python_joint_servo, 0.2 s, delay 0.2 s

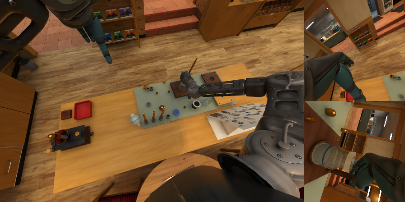R joints 56 78 -103 106 -26 -60 53, 496 -538 128, 36 -84 -41, 92 39 1, 12, tips 14 33 125, 24 59 125, 7 60 124, -10 41 57. L joints 111 14 -78 89 74 -98 72, 531 -38 564, 0 0 -100, -100 0 0, 96, tips 15 12 123, 21 -106 124, 4 -106 125, -13 -107 122. Torso joints 493. Head -31 67. Camera 210 -30 792, 33 -20 -92, -52 -86 0
right.servo_j([0.972, 1.358, -1.801, 1.853, -0.446, -1.047, 0.930])
right.gripper.move(0.012)
right.move_thumb(0.014, 0.033, 0.125)
right.move_index(0.024, 0.059, 0.125)
right.move_middle(0.007, 0.060, 0.124)
right.move_ring(-0.010, 0.041, 0.057)
left.servo_j([1.931, 0.248, -1.356, 1.546, 1.288, -1.703, 1.251])
left.gripper.move(0.096)
left.move_thumb(0.015, 0.012, 0.123)
left.move_index(0.021, -0.106, 0.124)
left.move_middle(0.004, -0.106, 0.125)
left.move_ring(-0.013, -0.107, 0.122)
torso.move(0.493)
head.move(-0.541, 1.171)

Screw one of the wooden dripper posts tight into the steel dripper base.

right.servo_j([1.033, 1.256, -1.824, 1.820, -0.240, -1.263, 0.892])
right.gripper.move(0.000)
right.move_thumb(0.020, 0.065, 0.111)
right.move_index(0.021, 0.044, 0.120)
right.move_middle(0.005, 0.047, 0.119)
right.move_ring(-0.011, 0.043, 0.056)
